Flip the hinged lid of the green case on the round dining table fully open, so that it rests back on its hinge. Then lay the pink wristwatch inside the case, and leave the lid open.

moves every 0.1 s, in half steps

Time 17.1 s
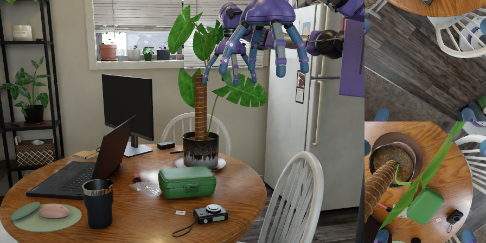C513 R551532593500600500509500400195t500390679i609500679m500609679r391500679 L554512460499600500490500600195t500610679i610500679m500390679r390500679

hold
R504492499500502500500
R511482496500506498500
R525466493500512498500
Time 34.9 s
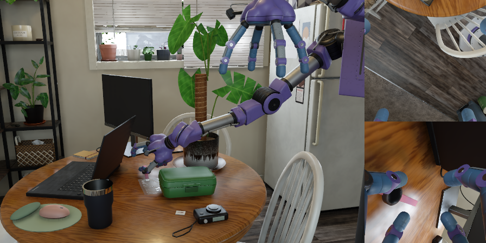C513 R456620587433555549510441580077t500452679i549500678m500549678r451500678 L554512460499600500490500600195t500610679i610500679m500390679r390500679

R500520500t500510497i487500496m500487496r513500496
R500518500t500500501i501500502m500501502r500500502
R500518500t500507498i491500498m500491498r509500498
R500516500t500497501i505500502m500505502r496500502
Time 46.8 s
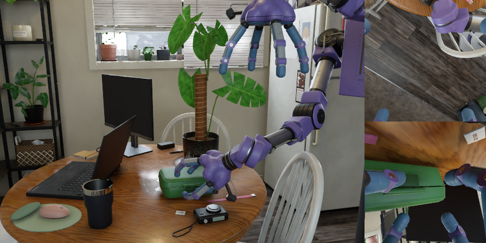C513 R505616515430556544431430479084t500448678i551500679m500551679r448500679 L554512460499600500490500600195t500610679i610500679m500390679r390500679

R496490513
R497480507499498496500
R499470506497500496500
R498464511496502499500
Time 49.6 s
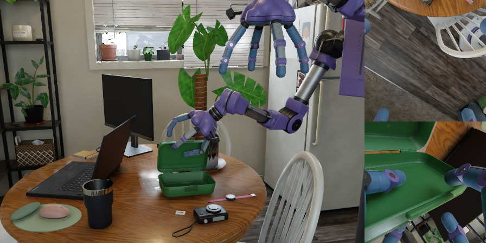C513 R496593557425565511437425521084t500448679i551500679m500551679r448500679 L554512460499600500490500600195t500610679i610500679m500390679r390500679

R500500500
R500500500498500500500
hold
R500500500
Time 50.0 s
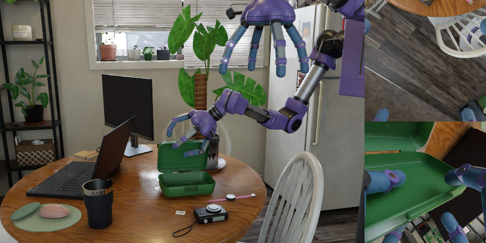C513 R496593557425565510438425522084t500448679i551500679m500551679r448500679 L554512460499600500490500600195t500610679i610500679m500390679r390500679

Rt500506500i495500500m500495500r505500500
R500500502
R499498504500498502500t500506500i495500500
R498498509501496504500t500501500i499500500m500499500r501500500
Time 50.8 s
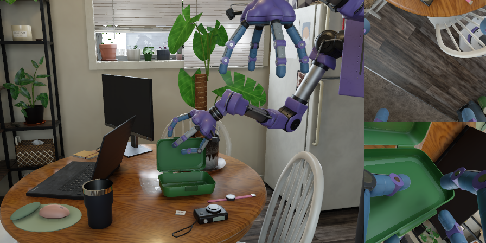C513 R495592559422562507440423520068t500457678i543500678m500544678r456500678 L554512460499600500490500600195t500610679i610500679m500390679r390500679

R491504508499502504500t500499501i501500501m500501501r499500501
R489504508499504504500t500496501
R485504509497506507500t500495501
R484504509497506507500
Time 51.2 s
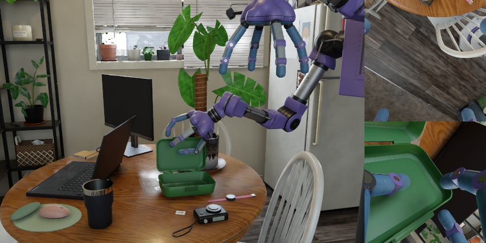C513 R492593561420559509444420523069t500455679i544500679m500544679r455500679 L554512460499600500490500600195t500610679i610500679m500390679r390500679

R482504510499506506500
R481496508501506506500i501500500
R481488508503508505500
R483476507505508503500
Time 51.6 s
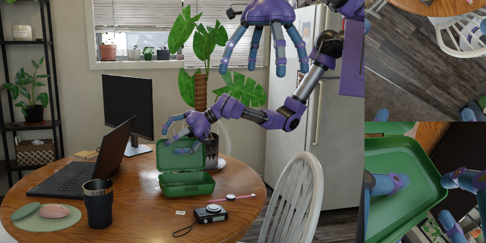C513 R488591563418556513448418525070t500455679i545500679m500544679r455500679 L554512460499600500490500600195t500610679i610500679m500390679r390500679

R486464501507506503500
R495454485506504501500
R505454464506502499500
R520462445505498495500
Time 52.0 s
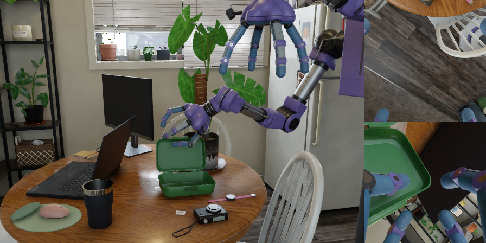C513 R487583560418555517449417523070t500455679i545500679m500544679r455500679 L554512460499600500490500600195t500610679i610500679m500390679r390500679

R533476432504496491500
R549496429499492486500
R560516431496490482500
R567534438492490481500
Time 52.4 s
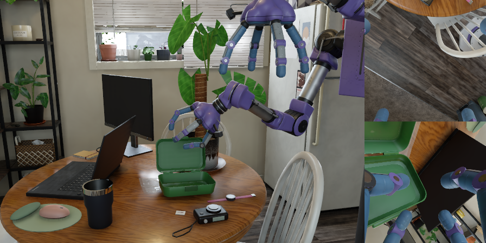C513 R499583544424564512439423520070t500455679i545500679m500545679r455500679 L554512461499600500490500600195t500610679i610500679m500390679r390500679

R570544443488490480500
R571550449486490478500
R570550451484490479500
R570554451482492479500
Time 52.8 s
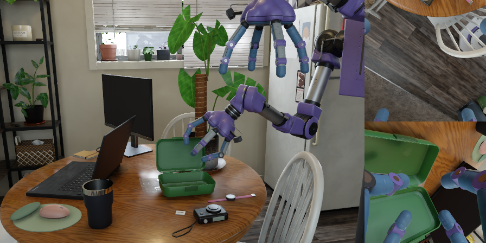C513 R514593532433575500427435522070t500455679i545500679m500545679r455500679 L555512460499600500490500600195t500610679i610500679m500390679r390500679

R570554451482492479500
R572554453482490479500
R570554453482490479500
R569558456482490479500
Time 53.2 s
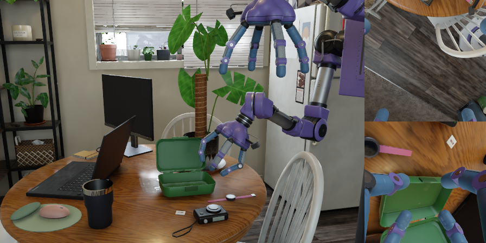C513 R530605522445582486417449525070t500455679i545500679m500545679r455500679 L555512460499600500490500600195t500610679i610500679m500390679r390500679

R565560458482490479500
R558560466484492479500
R546554475486492482500
R530542486491494487500
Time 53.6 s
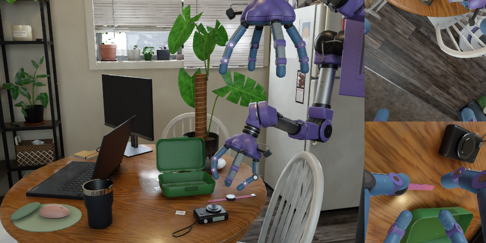C513 R541615516456587475411462525070t500455679i545500679m500545679r455500679 L554512460499600500490500600195t500610679i610500679m500390679r390500679

R515528495494496491500
R508514498
R502506502
hold
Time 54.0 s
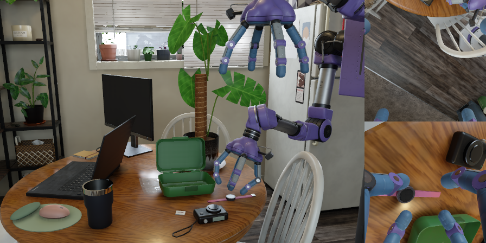C513 R543619515460588472409466524070t500455679i545500679m500545679r455500679 L555512460499600500490500600195t500610679i610500679m500390679r390500679

hold
R494504501502500498500
R488510502503498495500
R482518504505496495500
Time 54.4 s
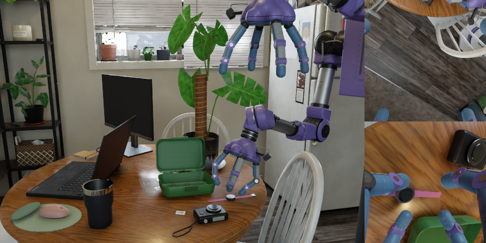C513 R542621515462589473408468523070t500455679i545500679m500545679r455500679 L554512460499600500490500600195t500610679i610500679m500390679r390500679

R480524504505496495500
R484526503505498495500
R490526502
R496522501
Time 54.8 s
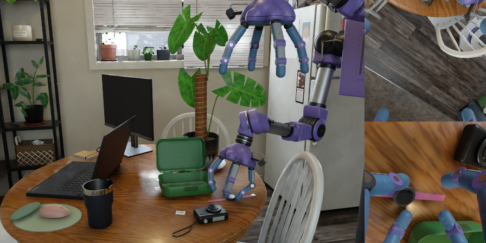C513 R539626516465591476407470520070t500455679i545500679m500545679r455500679 L554512460499600500490500600195t500610679i610500679m500390679r390500679

R500518500
R500512500500500500500
R500510500
Rr500499500
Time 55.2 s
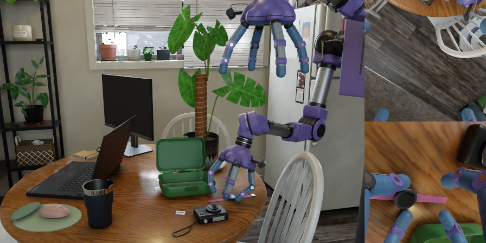C513 R539628516466591475407470520068t500457678i545500679m500545679r455501679 L555512460499600500490500600195t500610679i610500679m500390679r390500679

Rt500498501
hold
Rt500497502
Rt500503501i494500500m500494500r506499500
Rt500510501i488500500m500488500r512499500
Rt500511501i488500500m500488500
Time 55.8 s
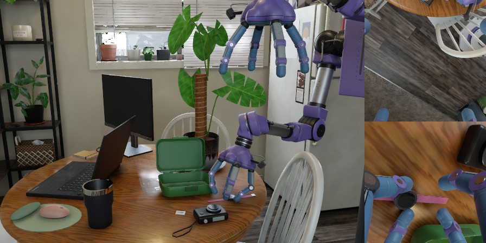C513 R539628516466591475407471520054t500464679i538500679m500537679r463500679 L554512460499600500490500600195t500610679i610500679m500390679r390500679

Rt500501500i496500499m500497499r503500499
R500506502t500502498i494500497m500494497r506499497
Rt500504497i492500496m500492496r510498495
hold
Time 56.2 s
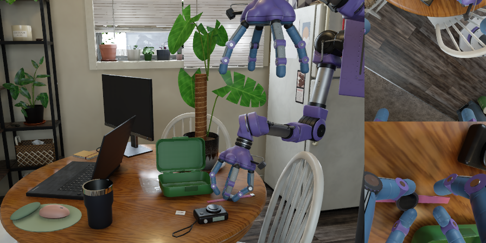C513 R539629516466591475407470521042t500467677i529500676m500529676r466502677 L555512460499600500490500600195t500610679i610500679m500390679r390500679

Rr508497497
Rt500504499i497500499m500497499r507496498
R500504500r507495498
hold
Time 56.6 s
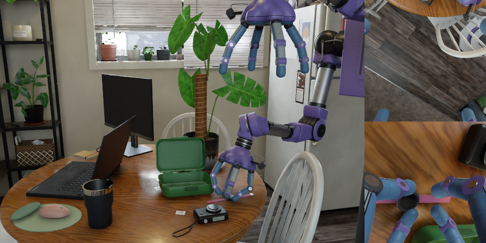C513 R539629516466591475407470521038t500468677i525500675m500525675r467503678 L555512460499600500490500600195t500610679i610500679m500390679r390500679

hold
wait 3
R500502500r507494497
R500496500
R500488500
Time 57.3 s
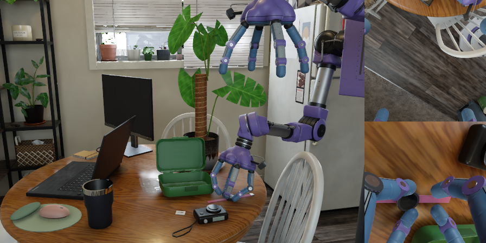C513 R539629516466591476407470520038t500467677i525500675m500525675r467503678 L554512460499600500490500600195t500610679i610500679m500390679r390500679

R498478500
R496464503500498498500
R493452507500496498500t500505498r507493498
R483442516501496496500
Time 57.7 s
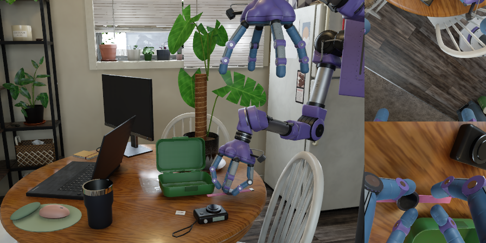C513 R539622516466591475406471519039t500467678i525500675m500525675r467502677 L554512460499600500490500600195t500610679i610500679m500390679r390500679

R470440524502496498500
R451448532500496502500
R438462537500498508500
R426476537499502516500
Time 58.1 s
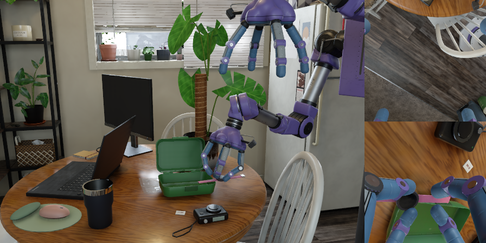C513 R529611523465590474407469517039t500467678i525500675m500525675r467501678 L554512460499600500490500600195t500610679i610500679m500390679r390500679

R421488534498504521500
R421494534496510521500
R425496535495518517500
R433498534496526509500
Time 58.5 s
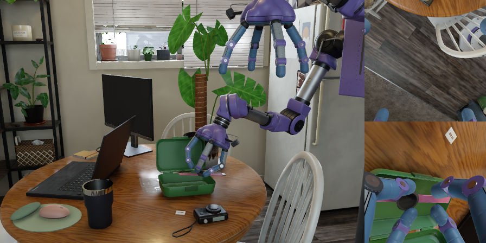C513 R512609530452584476413458524039t500467678i525500675m500525675r467501678 L554512460499600500490500600195t500610679i610500679m500390679r390500679

R442500534496530503500
R453502530495532495500
R460506526496534491500
R467508521496532489500
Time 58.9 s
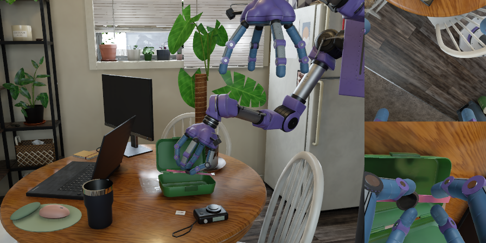C513 R502609536450585483418460542039t500467678i525500675m500525675r467501678 L554512460499600500490500600195t500610679i610500679m500390679r390500679

R475512517496528489500
R484512511498520490500
R491508506498512492500
R496504501499506496500
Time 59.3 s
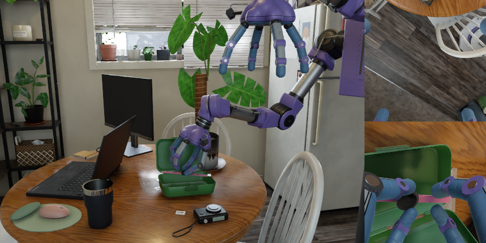C513 R498612539455589490425468558039t500467678i525500675m500525675r467501678 L554512460499600500490500600195t500610679i610500679m500390679r390500679

hold
hold
hold
R500506500
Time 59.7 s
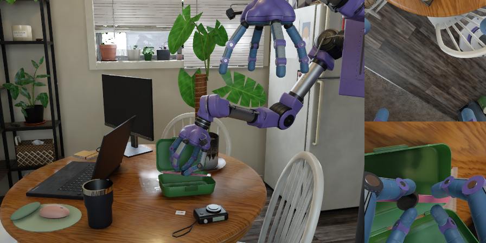C513 R497612539455589490425469558039t500467678i525500675m500525675r467501678 L554512460499600500490500600195t500610679i610500679m500390679r390500679

R498514500501502496500
R496526499501502494500
R495532497500502492500
R496536499500504492500
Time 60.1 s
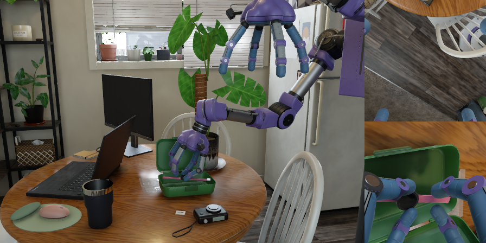C513 R497618539459591491425472559039t500467678i525500675m500525675r467501678 L554512460499600500490500600195t500610679i610500679m500390679r390500679

R496536499500504492500
R496534499501502494500
R496528499501502496500
R498522500
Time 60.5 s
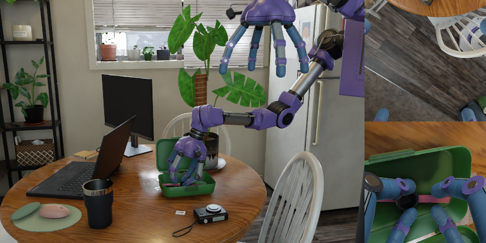C513 R496625539463593493425475561039t500467678i525500675m500525675r467501678 L554512460499600500490500600195t500610679i610500679m500390679r390500679

R500518500500500498500
R500512500
R500506500
hold
hold
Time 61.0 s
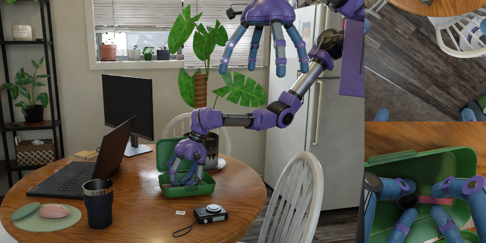C513 R496627539464593492424475561039t500467678i525500675m500525675r467501678 L554512460499600500490500600195t500610679i610500679m500390679r390500679

hold
Rt500502499r504497499
Rt500499500r501500500
Rt500498500i502500500m500502500r498500500
Rt500497500i504500500m500504500r497500500
Rr497499500
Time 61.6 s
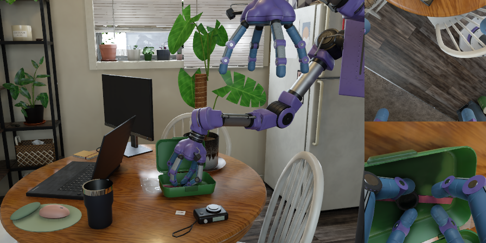C513 R496627539464593493424475561042t500465678i527500675m500527675r465502678 L554512460499600500490500600195t500610679i610500679m500390679r390500679

hold
R500500500
R500498500
R500494500t500499500r498499500
R500490500
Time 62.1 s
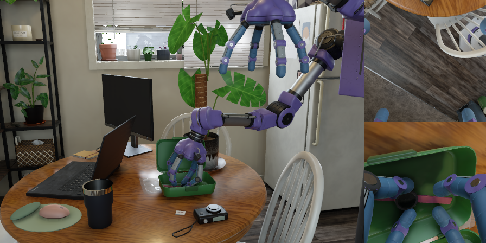C513 R496626539464593493424475561046t500463678i529500675m500529675r463502678 L554512460499600500490500600195t500610679i610500679m500390679r390500679

R502480500499498504500i503500501m500503501
R506466499499498506500t500499501i506500503m500506503
R514452497500496508500i507500503m500507503r500499500
R523438493498494511500i506500503m500506503
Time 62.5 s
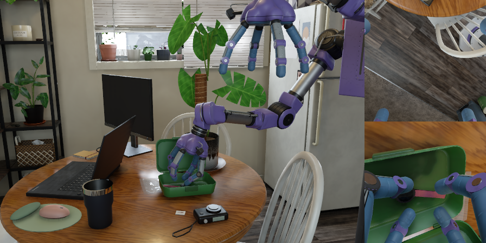C513 R497619538460591491425473560052t500462678i534500677m500534677r462501678 L554512460499600500490500600195t500610679i610500679m500390679r390500679

R537436491498492513500
R553436489498488513500i502500501
R566438485498486513500m500502500
R574438483496484511500i501500500
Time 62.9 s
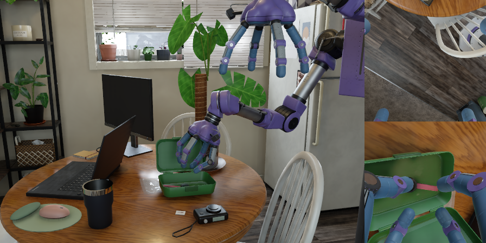C513 R508605536452587486423466554055t500462679i537500679m500537679r462500678 L554512460499600500490499600195t500610679i610500679m500390679r390500679

R574442483496484509500m500501500
R572446484498484509500i501500500
R560456486497486507500
R543468489497490505500
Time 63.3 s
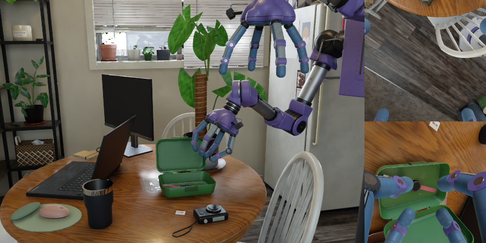C513 R522594533448583479420461546057t500462679i538500679m500538679r462500678 L555512460499600500490499600195t500610679i610500679m500390679r390500679

R523484493
R509494496500498500500r499500501
hold
hold
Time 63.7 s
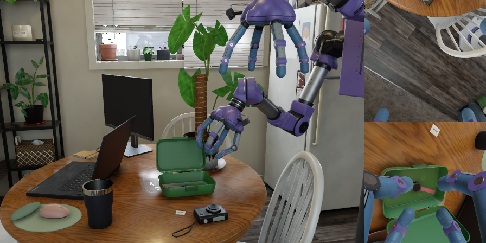C513 R525591532447582477419461545057t500462679i538500679m500538679r461500679 L554512460499600500490500600195t500610679i610500679m500390679r390500679

hold
hold
hold
hold
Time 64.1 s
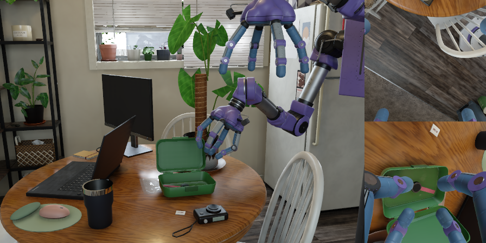C513 R525591532448582477419461545057t500462679i538500679m500538679r461500679 L554512460499600500490500600195t500610679i610500679m500390679r390500679

hold
hold
hold
hold
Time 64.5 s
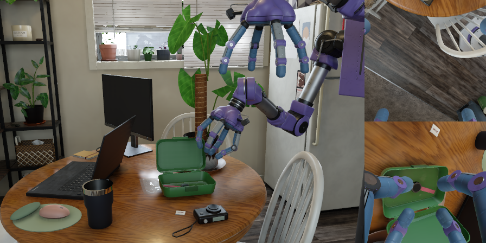C513 R525591532448582477419461545057t500462679i538500679m500538679r461500679 L554512460499600500490500600195t500610679i610500679m500390679r390500679

done
